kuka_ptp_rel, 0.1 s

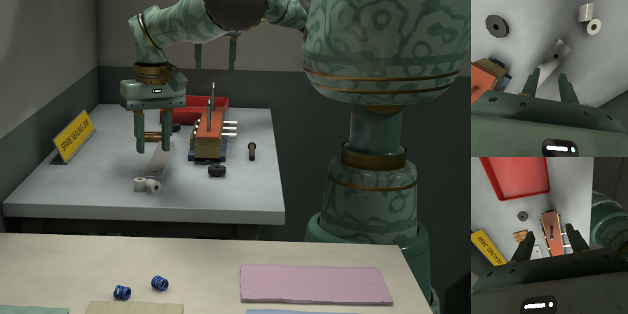R joints 12 30 -25 124 99 -154 13, 327 -225 953, 1 0 -100, -100 -2 -1, 62. L joints 53 21 -82 82 81 -92 24, 423 93 853, 0 -1 -100, 91 42 0, 37. Torso joints 449. Base. Camera 249 1390 1202, 2 -96 -27, -100 -2 3

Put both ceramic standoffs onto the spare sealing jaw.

L: PTP_REL {A1 -0.60, A2 2.80, A3 1.02, A4 1.13, A5 0.01, A6 0.33, A7 7.34}
